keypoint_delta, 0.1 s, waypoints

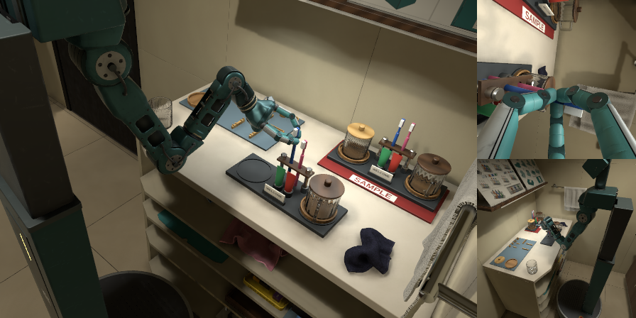R 212 645 899, 86 33 -40, 7 -84 -53, 2, tips 0 -7 150, 6 4 150, -12 7 153. Base. Camera 821, 5 63 77, 100 -8 0

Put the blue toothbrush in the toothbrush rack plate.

R500510500500494497499502502t500508495i491495494m518490489 B500500500
